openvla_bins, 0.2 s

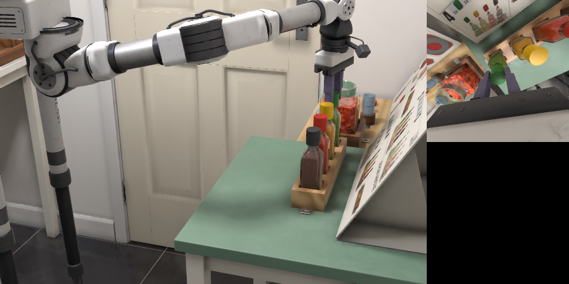R 293 -111 1558, 3 91 41, -63 34 -70, 30. Base. Camera 712, -3 -91 -41

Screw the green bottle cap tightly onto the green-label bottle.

128 128 128 130 197 160 1 128 128 128
